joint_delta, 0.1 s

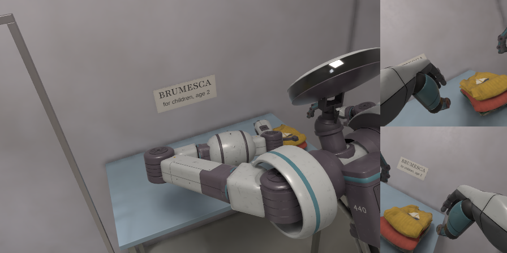R joints 97 104 -93 137 -17 -24 110, 570 -402 179, 56 21 -81, 82 3 57, 41, tips 22 27 153, 30 89 155, 6 89 154. L joints 107 30 -98 136 5 -86 100, 593 -115 179, 45 -28 -85, -84 18 -51, 40, tips 21 -28 153, 30 -88 154, 6 -89 154. Torso joints 421. Base. Camera -385 609 1030, 80 -30 -53, -42 -90 -13

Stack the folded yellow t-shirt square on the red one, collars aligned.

R431499604491661503388519t500489500i500511500m500511500 L519529524510563514483520t500512500i500489500m500489500 B500500500
